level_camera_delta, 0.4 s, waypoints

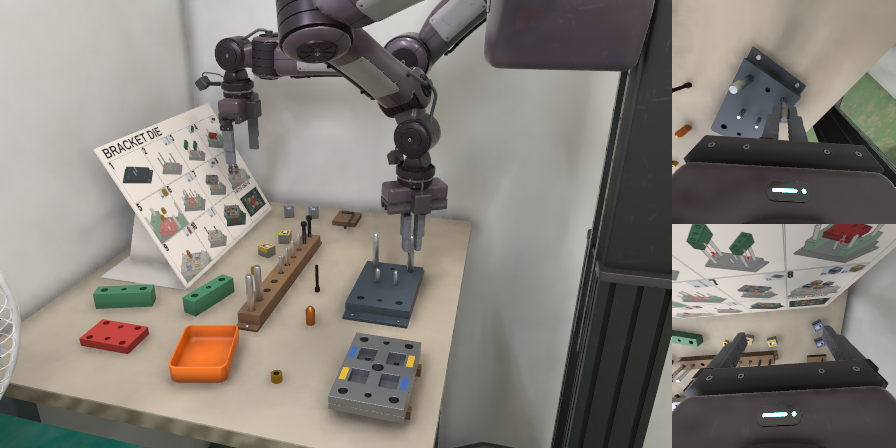R -211 343 1216, 0 100 0, 28 0 96, 110. L 136 453 956, -1 100 0, 97 1 24, 11. Camera 531, 0 39 92, 100 1 0

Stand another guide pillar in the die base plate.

R500500500500500500500 L500508498500500500489
